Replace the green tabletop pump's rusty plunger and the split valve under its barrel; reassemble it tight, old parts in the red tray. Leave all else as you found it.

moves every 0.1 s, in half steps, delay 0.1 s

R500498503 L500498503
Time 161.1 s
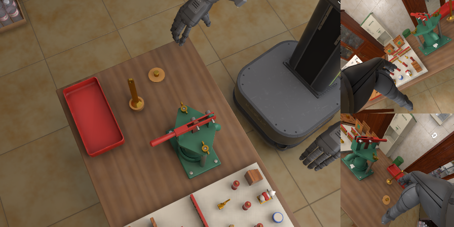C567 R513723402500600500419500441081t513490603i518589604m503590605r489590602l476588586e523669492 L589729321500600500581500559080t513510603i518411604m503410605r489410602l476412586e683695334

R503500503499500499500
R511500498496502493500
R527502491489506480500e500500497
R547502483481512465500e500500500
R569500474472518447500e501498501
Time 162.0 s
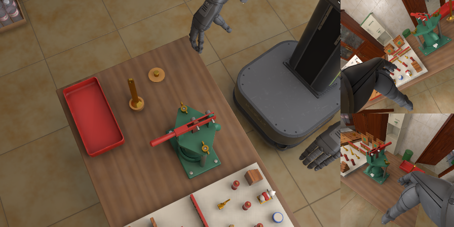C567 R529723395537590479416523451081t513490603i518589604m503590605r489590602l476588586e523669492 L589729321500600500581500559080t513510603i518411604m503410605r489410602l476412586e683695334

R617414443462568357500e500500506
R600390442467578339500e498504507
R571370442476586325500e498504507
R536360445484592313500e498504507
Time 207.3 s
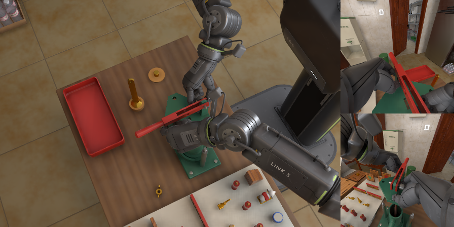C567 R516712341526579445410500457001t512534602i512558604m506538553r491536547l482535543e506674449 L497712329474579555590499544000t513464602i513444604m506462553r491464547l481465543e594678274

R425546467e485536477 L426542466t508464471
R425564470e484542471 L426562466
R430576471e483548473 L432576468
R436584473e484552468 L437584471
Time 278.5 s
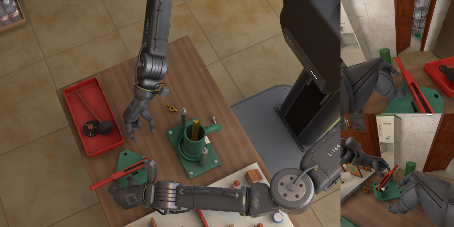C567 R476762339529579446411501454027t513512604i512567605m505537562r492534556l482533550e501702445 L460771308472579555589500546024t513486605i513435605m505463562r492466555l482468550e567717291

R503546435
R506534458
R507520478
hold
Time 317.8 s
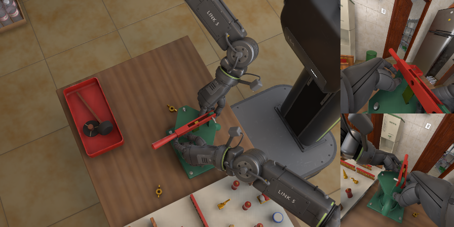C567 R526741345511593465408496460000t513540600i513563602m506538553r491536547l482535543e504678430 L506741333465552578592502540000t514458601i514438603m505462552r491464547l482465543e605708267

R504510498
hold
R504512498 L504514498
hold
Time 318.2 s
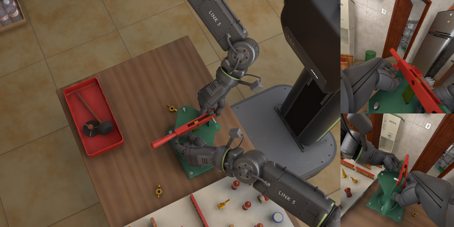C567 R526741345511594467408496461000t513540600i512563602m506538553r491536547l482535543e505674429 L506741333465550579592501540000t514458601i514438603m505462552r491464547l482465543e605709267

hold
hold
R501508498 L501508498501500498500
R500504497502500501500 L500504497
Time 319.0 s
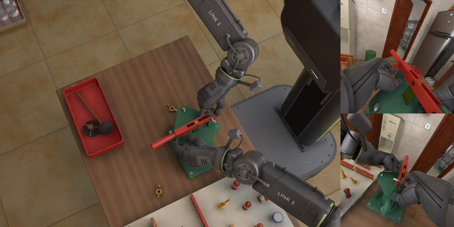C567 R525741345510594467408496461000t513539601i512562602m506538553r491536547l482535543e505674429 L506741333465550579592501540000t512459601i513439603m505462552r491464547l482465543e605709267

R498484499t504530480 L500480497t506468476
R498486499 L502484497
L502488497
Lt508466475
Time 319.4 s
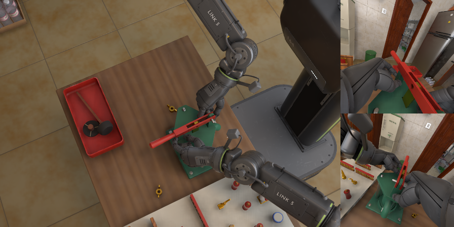C567 R524739344511594467408497461000t512537602i512560602m506538553r491536547l482535543e506673429 L505739332465550579592501540000t510462602i512442603m505462552r491464547l482465543e604707267

Rt505532478
hold
hold
R500494500 L501492498
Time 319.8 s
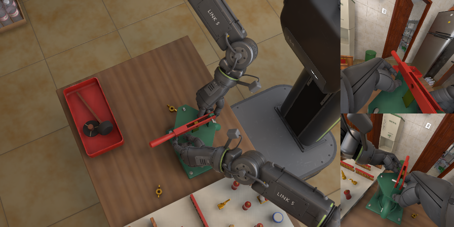C567 R524739344511594467408497461000t512536602i512560602m506538553r491536547l482535543e506673429 L505739332465550579592501540000t511462602i513442603m505462552r491464547l482465543e604707267

R502492501 L503490500
R503492502 L506488499500500500500
R505492504 L507490500
hold
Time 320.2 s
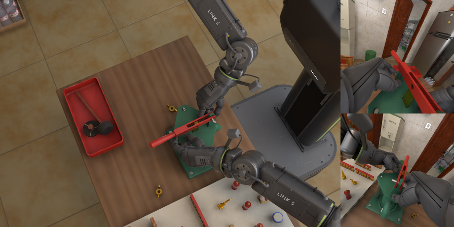C567 R525739344511594467408497461000t512536602i512560602m506538553r491536547l482535543e506673430 L505739332465550579592500540000t511462602i513442603m505462552r491464547l482465543e604706267

hold
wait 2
R502496504 L505496504
R504496505 L505498504
R505498504 L508500503
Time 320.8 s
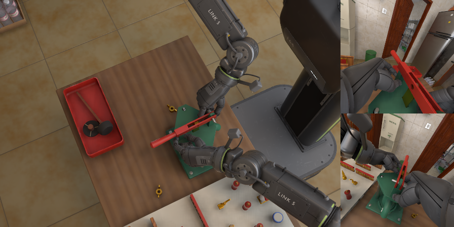C567 R525738344511594467408497461000t512536602i512560602m506538553r491536547l482535543e506672430 L505738332465550579592500540000t511462602i512442603m505462552r491464547l482465543e605706267

R505502504 L506504502
R505504504 L506506502
R505506504 L506508502500500500500
R505508504 L506510502
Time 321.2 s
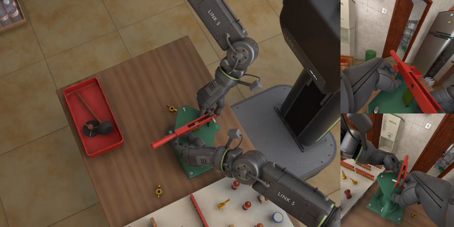C567 R525739345511594467408497461000t512537602i512560602m506538553r491536547l482535543e506673429 L506739332465550579592500540000t511461602i513442603m505462552r491464547l482465543e605707267

R504510501 L504512501
R504510501 L506512499
R503496500500500500500 L503496500500500500500
R503496500t504530479
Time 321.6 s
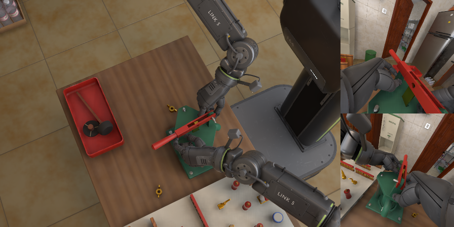C567 R525740345510593466408496461000t512537601i512561602m506538553r491536547l482535543e505674429 L506740333465549579592501540000t513461602i513441603m505462552r491464547l482465543e605708267

hold
L506496499
hold
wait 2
R507496498 L507496498
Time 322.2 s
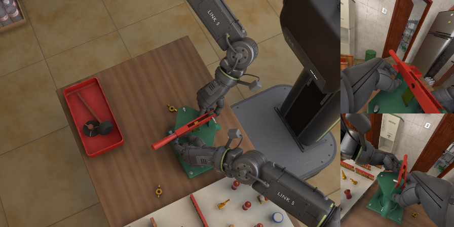C567 R525740345511593466408497462000t512537601i512561602m506538553r491536547l482535543e505674430 L506740333465549579592500540000t512461602i513441603m505462552r491464547l482465543e605708267

R508496496 L508496496
R506496495 L508496493
R506496495
hold
R508496496503498502500 L509498494
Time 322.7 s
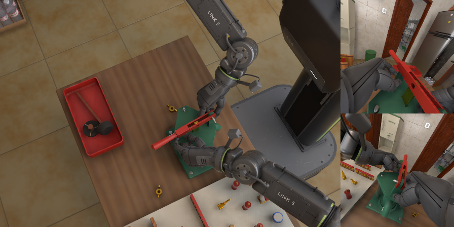C567 R525740345511593465408497462000t512537601i512561602m506538553r491536547l482535543e505674429 L506740333465550580592500540000t512461602i513441603m505462552r491464547l482465543e605708267

hold
R506498495 Lt507468476i513552459
L508500493
R506502495 L508502493
R505504496 L506504495
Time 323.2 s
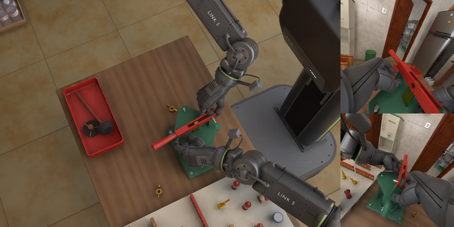C567 R525740345511593466408497462000t512537601i512561602m506538553r491536547l482535543e505674429 L506740333465550579592500540000t512461602i513441603m505462552r491464547l482465543e606708267

R505506496 L508506496
R505506496
hold
hold
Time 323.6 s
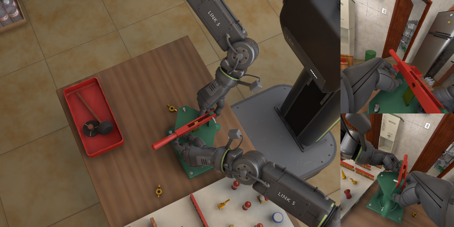C567 R525740345511593466408496462000t512537601i512561602m506538553r491536547l482535543e505674429 L506740333465549579592501540000t513460602i513441603m505462552r491464547l482465543e605708267

R505502496 L505502496
R504500498 L505500496
R503498500 L503498500
R502498501 L502498501
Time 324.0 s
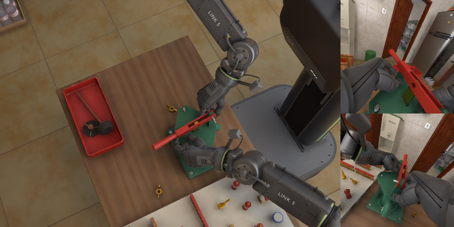C567 R525740345511593466408496462000t512537601i512561602m506538553r491536547l482535543e505674429 L506740333465549579592501540000t513461602i513441603m505462552r491464547l482465543e605708267

R502496504 L503496502
R501496506 L502498504
R501498506
hold
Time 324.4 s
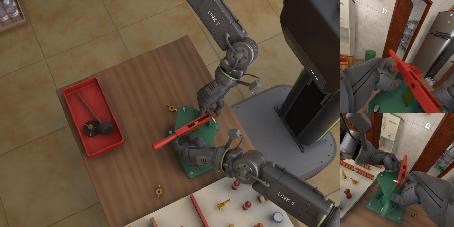C567 R525740345511594466408497461000t512537601i512561602m506538553r491536547l482535543e505674430 L506740333465549579591501540000t512461602i513441603m505462552r491464547l482465543e605708267

R502502504 L503502502
R502504504 L503504502
R503506502 L503506502
hold
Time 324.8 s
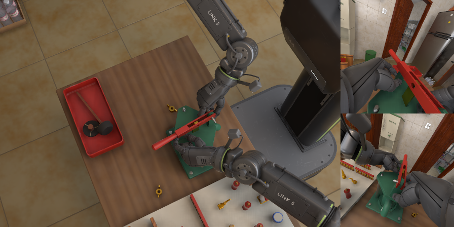C567 R525740345511594466408497461000t512537601i512561602m506538553r491536547l482535543e505674430 L506740333465549579591501540000t512461602i513441603m505462552r491464547l482465543e605709267

R502506501 L502506501
L502506501
hold
hold
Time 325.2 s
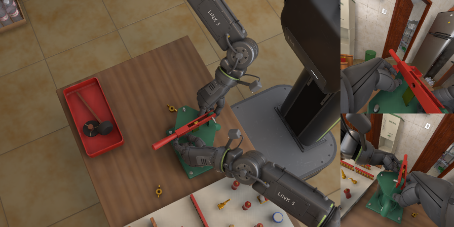C567 R525740345511594466408496461000t512538601i512561602m506538553r491536547l482535543e505675430 L506740333464549579591501540000t513461602i513441603m505462552r491464547l482465543e605709267

L502508501t503482490i507536484
Lt499500500i501509499
L503506502t500501500i500499500
Lt499500499i500497499
Lt499500499i500497499
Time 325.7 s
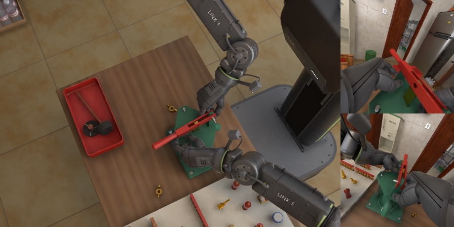C567 R525740345511594466408496461000t512537601i512561602m506538553r491536547l482535543e505675430 L505741332464549579591501540000t513464603i513441604m505462552r491464547l482465543e605709267

L503496500t500502500i500498500
L510484490t500510501i500495501m500501504r500500502l500502502
L515470476499500502500t500516502i500493502m500500505r500501503l500501502
L520460465t500515502i500496502m500500506r500502506l501502504
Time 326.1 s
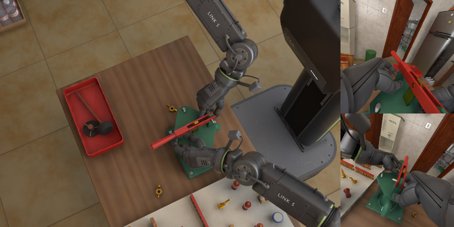C567 R525741345511594467408497461000t512538601i512561602m506538553r491536547l482535543e505675430 L506741332465549580592500540004t513466603i513436603m505463553r491464548l481465543e605709267

L522458459499498502500i500500501m500500505l501500503
L525466456495492504500i500503500m500501504r500500503l500500502
L529476454488486506500t500502500i500504500m500501503r500500502l500500501
L539488447480480510500i500504500m500500502l500500501
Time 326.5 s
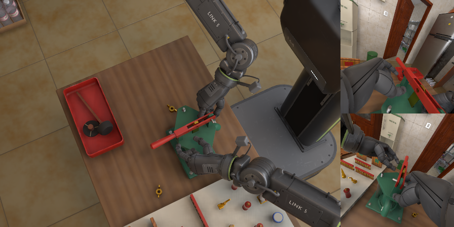C567 R525741345511594467408497461000t512538601i512561602m506538553r491536547l482535543e505675430 L509735325463550579591502542020t513481605i513433605m505463560r491466553l482466547e612702265

L550500438473472513500i500504500r500500502l500500501
L561512430471468516500i500504500l500500501
L566520430470466518500l500500501
L569530439468466516500
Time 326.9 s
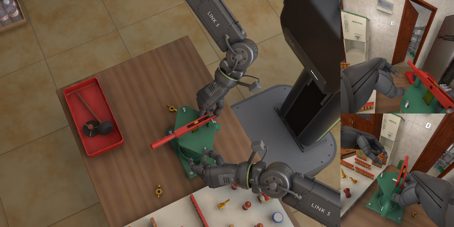C567 R525741345511594467408497461000t512538601i512561602m506538553r491536547l482535543e505675430 L516734315449556565584514553018t513481604i513438605m505463562r491466555l481466548e625705265

L571540453468466516500l501500501
L568550475470466518500
L562556500471468516500
L552558531473470517500l500501501e483536503
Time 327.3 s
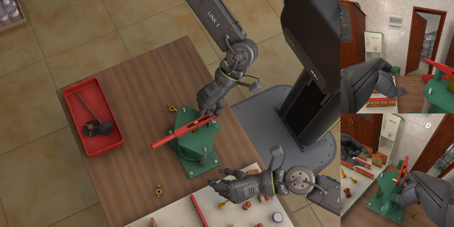C567 R525741345511594467408497461000t512538601i512561602m506538553r491536547l482535543e505675430 L527741305433561543570531564018t513482604i513439605m505463562r491466556l482467549e638708267

L538556553473472517500e449558502
L525546560477474515500
L514538562480478510500
L507532565488486506500e437580516
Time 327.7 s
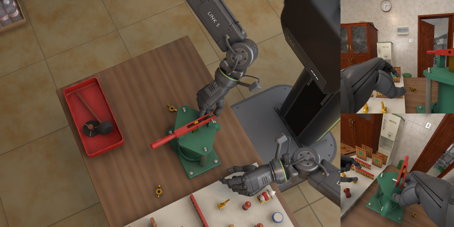C567 R525741345511594467408497461000t512538601i512561602m506538553r491536547l482535543e505675430 L534750310422559522555547569018t513482604i513439605m505463562r491466556l482467550e633716267

L503534571e450590528
L495540585e455606541
L486544591e459620557
L475542581e464610560
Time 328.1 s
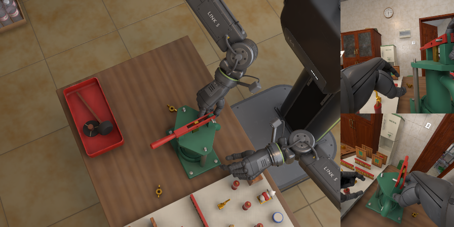C567 R525741345511594467408497461000t512538601i512561602m506538553r491536547l482535543e505675430 L534756320419558514549552570018t513482604i513439605m505463562r491466556l482468550e624731271

L470538562e473590557
L470530538e483560544
L473522520e488538531
L483512510e493520517
